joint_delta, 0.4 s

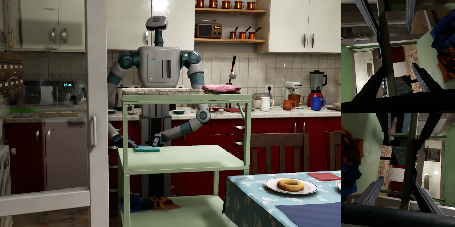R joints -22 30 -27 95 -141 -20 -107, 440 -216 765, 92 36 -16, 17 0 99, 81. L joints 24 10 -107 84 -63 -79 23, 436 -96 766, 94 -31 -17, -18 0 -98, 81. Torso joints 840. Base. Camera 2793 -467 1301, -97 20 -12, 20 98 1

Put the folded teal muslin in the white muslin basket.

R474505501511498486496499 L491500488508496482497499 B500500500
